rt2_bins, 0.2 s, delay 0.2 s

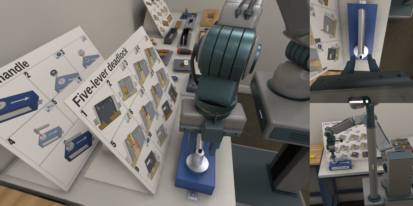R 388 448 115, 1 0 -100, -99 -12 -1, 34. Base. Camera 420 712 452, 21 -74 -64, -97 -26 -2

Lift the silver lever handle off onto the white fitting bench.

0 128 128 128 128 128 94 176 128 128 128
